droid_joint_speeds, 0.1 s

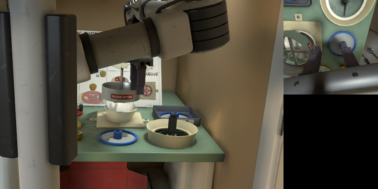R joints 72 106 -83 107 -74 91 -88, 694 -139 998, 2 -1 -100, -83 -55 -1, 42. Torso joints 620. Base. Camera -232 -350 1221, 95 20 -25, 22 -97 6

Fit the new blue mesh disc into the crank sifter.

[0.17, -0.13, -0.13, 0.63, -0.09, -0.19, 0.39, 0.62, 0.000, 0.000, 0.000, 0.00]
